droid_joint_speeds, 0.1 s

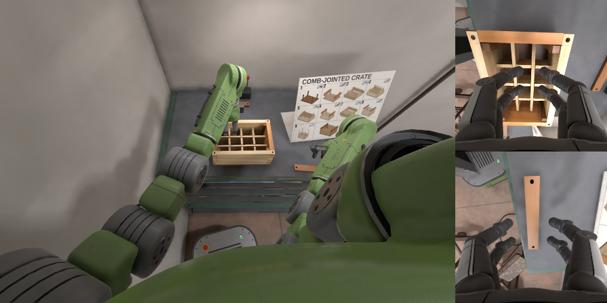R joints 52 -32 76 58 135 126 103, 302 -478 83, 0 -1 -100, 94 -34 0, 58, tips 18 -37 147, 18 37 147, -18 37 147, -18 -37 146. L joints -37 34 32 38 132 131 -24, 530 -140 157, 0 0 -100, 97 -24 0, 25, tips 18 21 146, 18 -21 146, -18 -20 146, -18 20 147. Torso joints 842. Base. Head -15 62. Camera 92 -12 790, 46 -12 -88, -26 -97 0

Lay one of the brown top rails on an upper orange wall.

[0.00, -0.09, 0.04, 0.07, -0.01, 0.02, -0.01, 0.54, 0.000, 0.000, 0.000, 0.000, 0.000, 0.000, 0.000, 0.000, 0.000, 0.000, 0.000, 0.000, 0.01, -0.11, 0.11, 0.06, -0.04, 0.07, -0.06, 0.80, 0.000, 0.000, 0.000, 0.000, 0.000, 0.000, 0.000, 0.000, 0.000, 0.000, 0.000, 0.000, 0.000, 0.000, 0.000, 0.00, 0.00, 0.00]
